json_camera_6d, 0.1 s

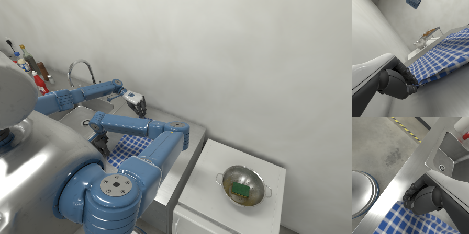R -427 222 1211, 34 77 54, -83 -3 56, 0, tips 26 57 177, 37 74 179, 10 66 177, -14 61 80, -31 60 72. L -253 -17 1456, 35 78 52, -82 -1 57, 0, tips 22 -51 178, 36 -69 178, 12 -71 179, -14 -61 79, -31 -59 72. Camera 1149, 3 -69 -72
{"right": {"position": [-0.427, 0.222, 1.211], "rotation": [-0.448, 0.638, -0.626, -0.826, -0.027, 0.563], "gripper": 0.000, "thumb": [0.026, 0.057, 0.177], "index": [0.037, 0.074, 0.179], "middle": [0.010, 0.066, 0.177], "ring": [-0.014, 0.061, 0.080], "little": [-0.031, 0.060, 0.072]}, "left": {"position": [-0.253, -0.017, 1.456], "rotation": [-0.448, 0.628, -0.637, -0.822, -0.008, 0.570], "gripper": 0.000, "thumb": [0.022, -0.051, 0.178], "index": [0.036, -0.069, 0.178], "middle": [0.012, -0.071, 0.179], "ring": [-0.014, -0.061, 0.079], "little": [-0.031, -0.059, 0.072]}}

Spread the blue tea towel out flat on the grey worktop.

{"right": {"position": [-0.425, 0.223, 1.210], "rotation": [-0.448, 0.638, -0.627, -0.826, -0.027, 0.563], "gripper": 0.000, "thumb": [0.025, 0.090, 0.162], "index": [0.029, 0.056, 0.171], "middle": [0.007, 0.054, 0.169], "ring": [-0.014, 0.061, 0.080], "little": [-0.031, 0.060, 0.072]}, "left": {"position": [-0.250, -0.016, 1.455], "rotation": [-0.448, 0.628, -0.637, -0.822, -0.008, 0.570], "gripper": 0.000, "thumb": [0.025, -0.090, 0.162], "index": [0.028, -0.054, 0.171], "middle": [0.007, -0.055, 0.169], "ring": [-0.014, -0.062, 0.079], "little": [-0.030, -0.059, 0.072]}}
